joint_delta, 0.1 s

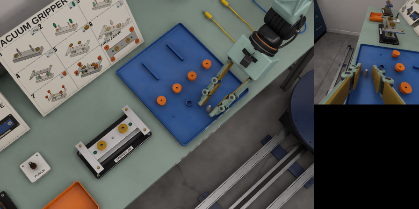R joints 38 44 139 144 49 -3, 667 -310 40, 72 0 -70, 0 -100 0, 37. Torso joints 145. Base. Camera 1113 -64 1301, -24 -27 -93, -75 66 0

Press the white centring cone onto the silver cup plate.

R500502500503502498500 B500500500
